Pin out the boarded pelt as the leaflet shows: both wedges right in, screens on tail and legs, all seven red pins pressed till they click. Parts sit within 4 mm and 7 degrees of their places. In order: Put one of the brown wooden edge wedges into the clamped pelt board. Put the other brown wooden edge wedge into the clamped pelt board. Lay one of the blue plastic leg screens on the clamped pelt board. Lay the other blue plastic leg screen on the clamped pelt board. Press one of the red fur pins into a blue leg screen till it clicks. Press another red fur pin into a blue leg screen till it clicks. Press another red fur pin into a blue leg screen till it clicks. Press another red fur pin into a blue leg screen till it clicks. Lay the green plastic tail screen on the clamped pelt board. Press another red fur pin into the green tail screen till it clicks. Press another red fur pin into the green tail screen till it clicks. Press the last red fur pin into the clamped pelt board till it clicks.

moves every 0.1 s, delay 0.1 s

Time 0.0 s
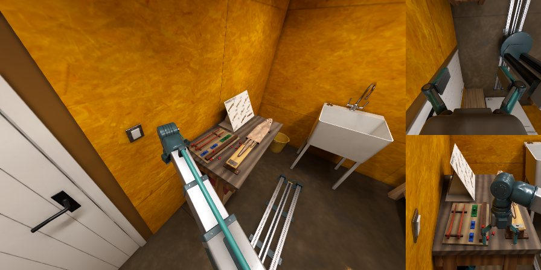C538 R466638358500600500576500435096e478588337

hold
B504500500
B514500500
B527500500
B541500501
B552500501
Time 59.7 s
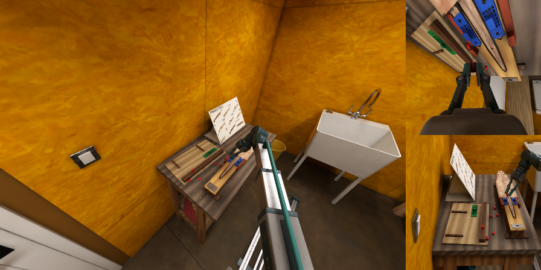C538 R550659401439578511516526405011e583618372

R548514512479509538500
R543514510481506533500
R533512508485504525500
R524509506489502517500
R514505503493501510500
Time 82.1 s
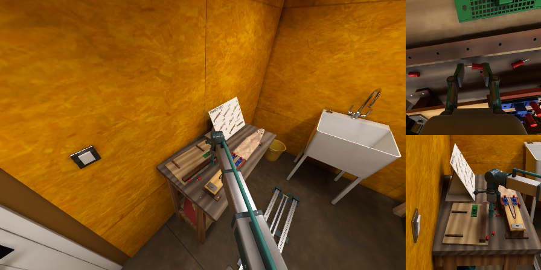C538 R521685414500600500579500561039e524627390

R456491557499514501500
R449496566499516501500
R447499568499517502500
R450502564500516502500
R459505553500513502500
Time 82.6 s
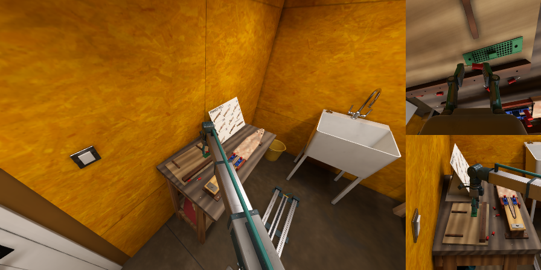C538 R504682436498600498590502544039e508625415

R469509539500510501500
R481511524
R490513513
R496511505
R499509502
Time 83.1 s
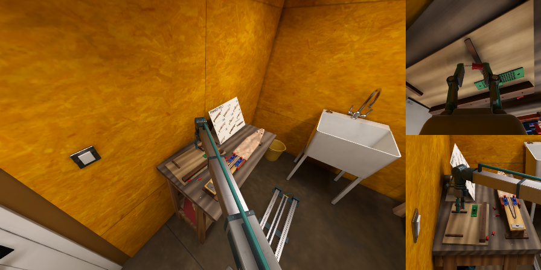C538 R494684447497600498595503532039e500628423

hold
hold
hold
hold
R500500500500500500510
R500500500500500500506
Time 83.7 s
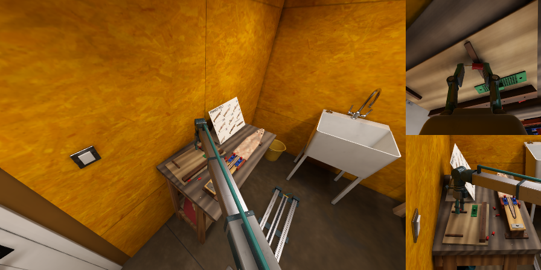C538 R494687449497600499594503534039e501630426

hold
hold
R500499500
R500496500
R500492500500502501500
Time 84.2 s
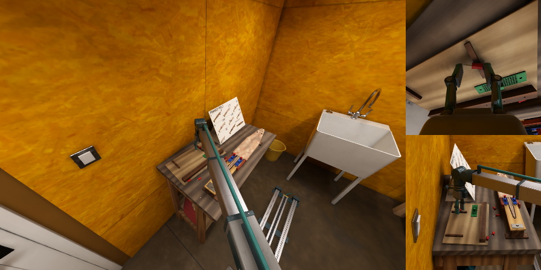C538 R493686447497600499595503532045e500629424

R500487500499504502500
R501485500498509504500
R501484501496516507500
R502486502494524510500
R503489502491532513500
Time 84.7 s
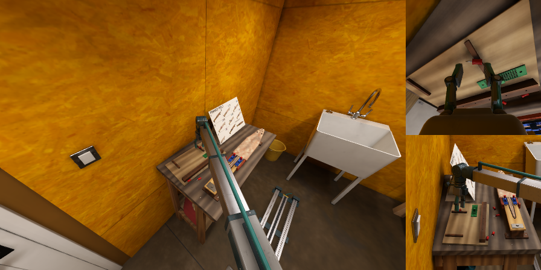C538 R494682450490599496597510520045e505625427

R503492503487537514500
R503494503485540515500
R503494503482541515500
R504495503480541515500
R504495503478540514500
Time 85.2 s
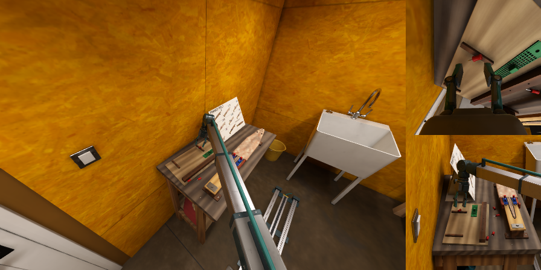C538 R495679451467594488590527465045e517626433

R504495503475539513500
R504495503473538512500
R504495503472536512500
R504495503472533511500
R503495503473529509500
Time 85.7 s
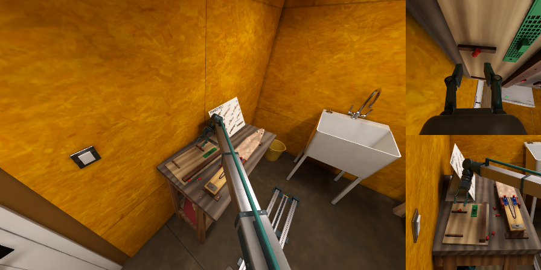C538 R496677452444581480556518419045e530631438

R503496503477524507500
R502497502482517505500
R501498501489511504500
hold
hold
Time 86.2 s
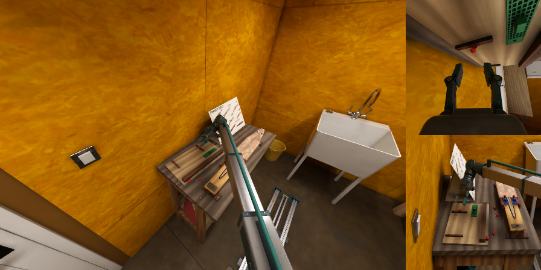C538 R497675450433571478532501405045e536634438

hold
R500500500499500500500
hold
hold
hold
R499504500501501497479
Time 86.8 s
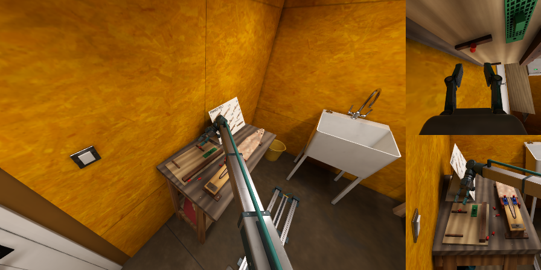C538 R497675450433571477532500405045e536634438

R499508499502503494500
R497514498503505489500
R497519498504506487500
R496522498504506487500
R497523498504506489500
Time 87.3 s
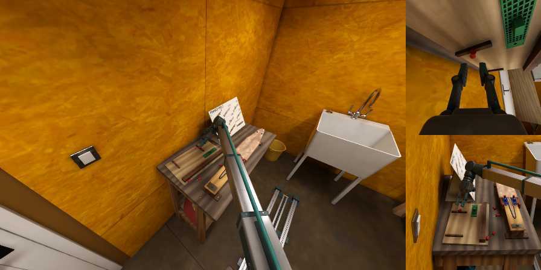C538 R497680452440578481529499404024e533635438

R498519499503504492500
R499513499
R500507500
hold
hold
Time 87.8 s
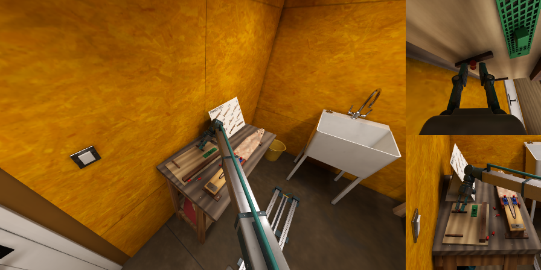C538 R496685449446583487523500403024e528637432

hold
R500500500500500500476
hold
hold
hold
hold
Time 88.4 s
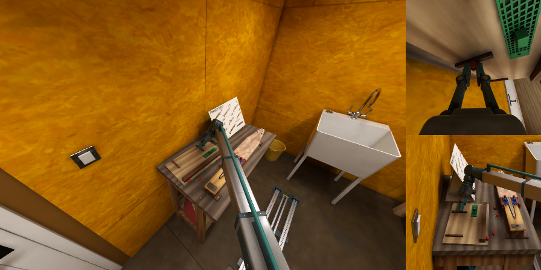C538 R496685449446583487523500403012e528637432

hold
hold
R500497500
R500494500
R500488500
R501483499
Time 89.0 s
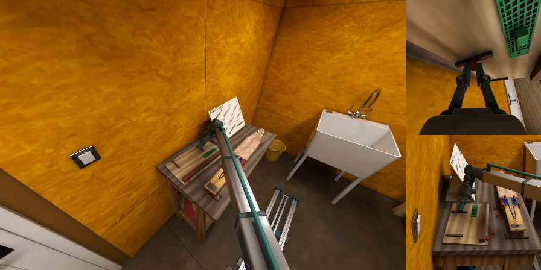C538 R496684449446583487523500403011e528635432

R504479496500500497500
R510476491500501493500
R520476481500502485500
R531478471501504476500
R544482459502505467500
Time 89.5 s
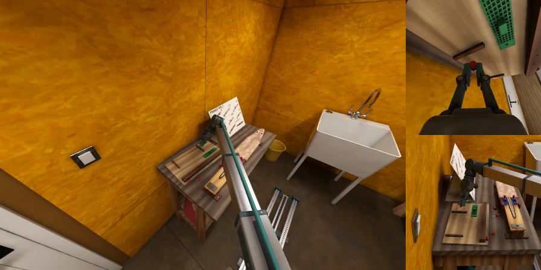C538 R499676446454588488522498402011e528627429

R554485450502507460500
R560486445503507455500
R564486442504508453500
R565485441506508452500
R564485442507508452500
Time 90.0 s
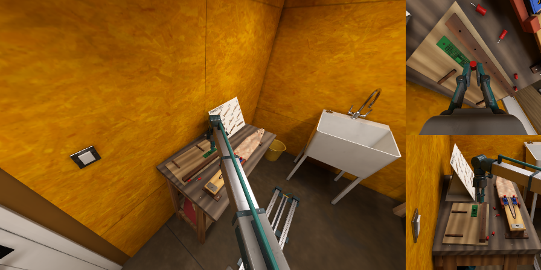C538 R523671427511599494510493401011e521616406

R559486446507507456500
R551487453507506461500
R539490464505504470500
R528493475504503478500
R516496486
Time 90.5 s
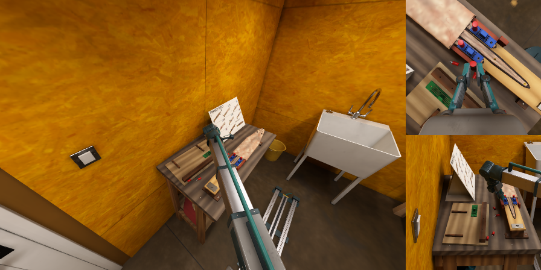C538 R542666410555583499500499400011e516620386

R508498493
hold
hold
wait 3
R500502500
R500504500
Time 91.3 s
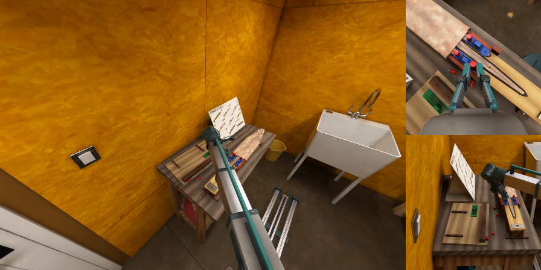C538 R543665405560580498497500400011e514620381

R500507500
R500509500
R500511500
R500513500499500500500
R500512500
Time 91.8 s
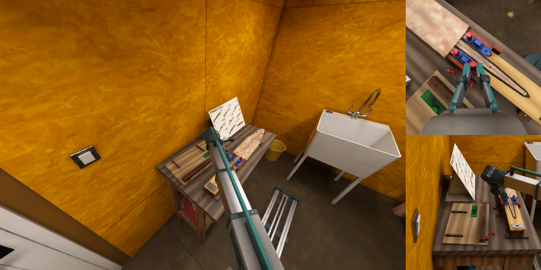C538 R544668408560580500499500400011e515623384

R500511500
R500508500
R500509500
hold
hold
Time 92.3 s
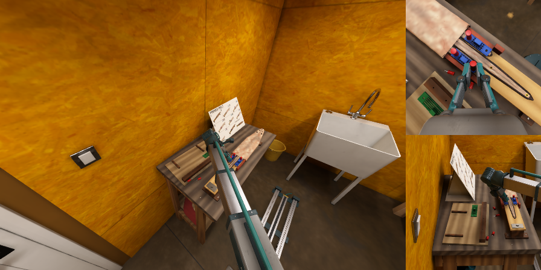C538 R543672411561579499499500400011e513627387

hold
R498505500
R498503500
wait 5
R499503501
R500503501
hold
hold
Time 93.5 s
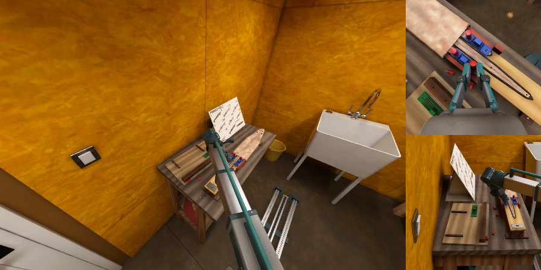C538 R545671408560580499499499400011e515626384

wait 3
R501503500
R500503499
hold
R499503500
hold
hold
R500502501
R500503502
hold
R501503501
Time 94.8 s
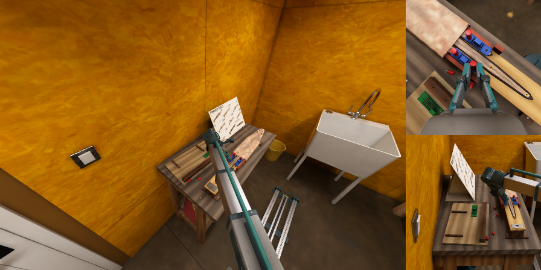C538 R545671408560580499499499400011e516626384

R502503501
hold
R502503500
R502503499
hold
R502502498
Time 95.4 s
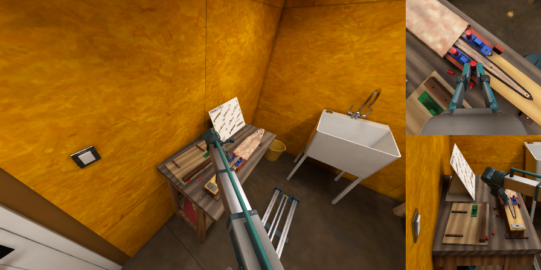C538 R545671408560580499499499400011e516625384

R502503498
R501503498
R499503498
R498503498
R498503499
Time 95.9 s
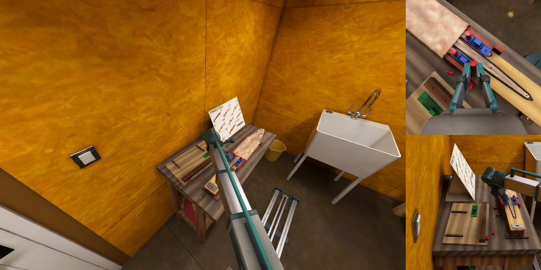C538 R545671407560580499499500400011e516626383

R497503499
R496503500
hold
R496503501
R497503502
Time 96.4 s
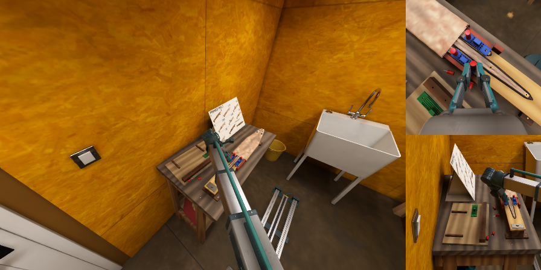C538 R544671408561580499499499400011e515626384

R497503503
R498503503
R500503503
hold
R502502502
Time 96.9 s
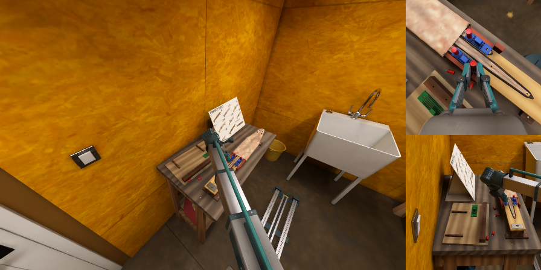C538 R544671408560580499499499400011e515626385

R503503502
R504503502
R505503502
R505502501
R505503500
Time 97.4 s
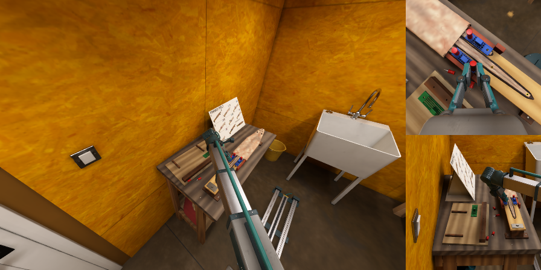C538 R545671409560580499499499400011e516626385

R504503499
R502503498
R502503497
R501503497
R500503497
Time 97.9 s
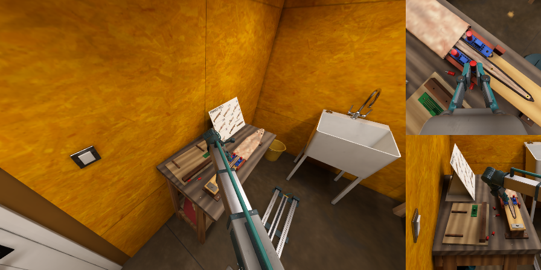C538 R546671408560580499499499400011e517626384

R500503497
R499503496
R498503497
R497503497
R497503498
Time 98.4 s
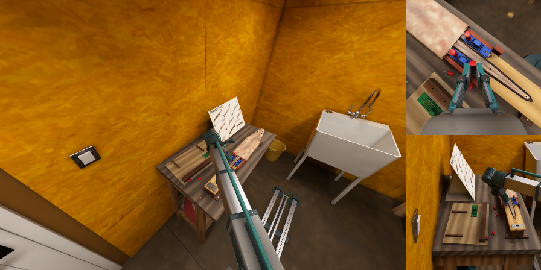C538 R546671407560580499499500400011e516626383

R496503498
R496503499
R496503500
R495502500
hold
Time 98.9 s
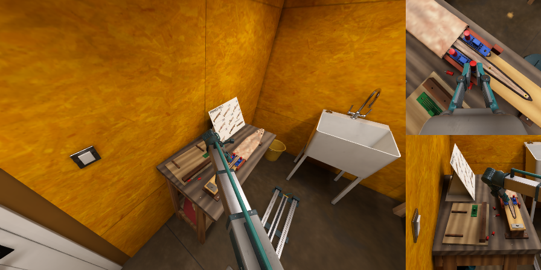C538 R544670404561579498497500400011e514625381

R495503501
hold
R497503502
R498503502
R498503503
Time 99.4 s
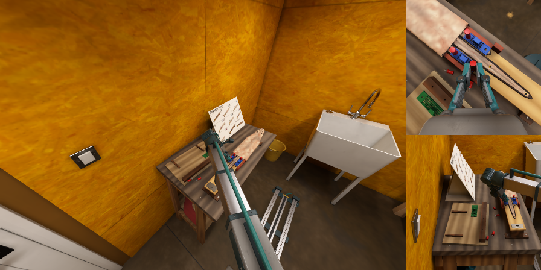C538 R544671407561580499499499400011e515626384

R499501502
R500500499
R500501498
R500503499500500501500
R500504499
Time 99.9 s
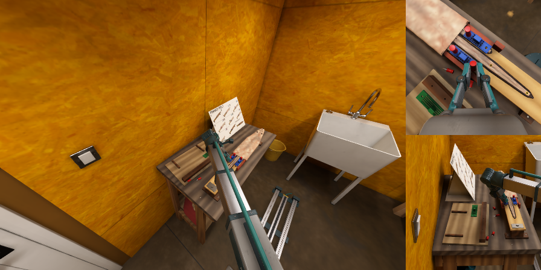C538 R544672407560580499499499400011e515626383

R500504500500500502500
R500505500500500502500
hold
R500505500499500503500
hold
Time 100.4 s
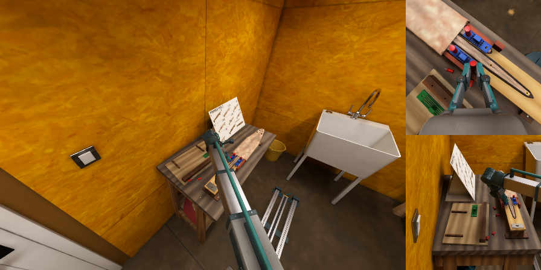C538 R544672408558581499499500400011e515626384

R500504500
R499504500500500502500
R499503500
R500503500
hold
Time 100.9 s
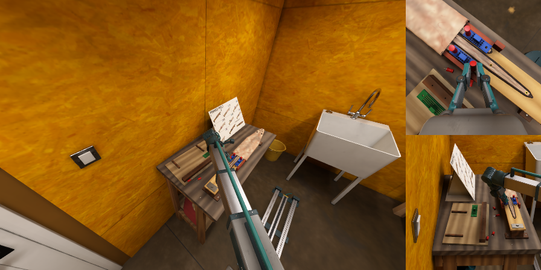C538 R544672408557582499499499400011e516625384

R499503499
R498503499
R497503500
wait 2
R498503501
R501501501
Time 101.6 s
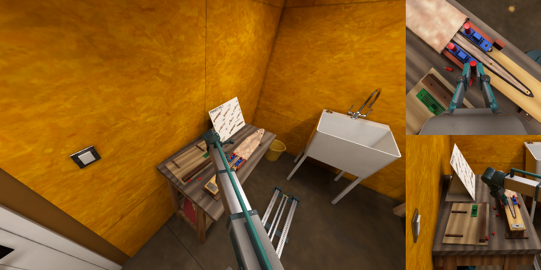C538 R543672407556583499499499400011e516626383

R501501501500500501500
R500503500
R500503500500500502500
R500504500
R501504500500500502500
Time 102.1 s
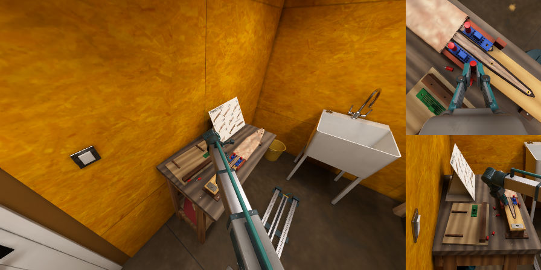C538 R543673408555584499499499400011e517626384

R501504500
R500504500499500502500
R500504499499500502500
R500504499499500502500
R500505499500500503500
